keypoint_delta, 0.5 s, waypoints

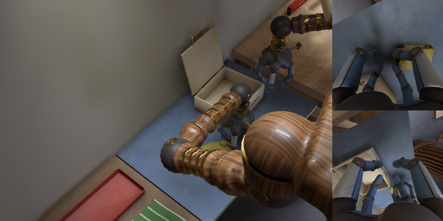R 365 1272 1290, 0 100 0, -31 0 -95, 48, tips 0 -34 179, 34 0 179, 0 34 179, -34 0 179. L 200 1422 1100, 0 100 0, -31 0 -95, 48, tips 0 34 179, 34 0 179, 0 -34 179, -33 0 179. Base. Camera 1471, -5 74 67, 100 7 0

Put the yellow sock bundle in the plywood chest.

R472507473525500541476501459t500474500i526500500m500526500r474500500 L460420467501499505498499497t500500500i499500500m500501500r500500500 B499501500
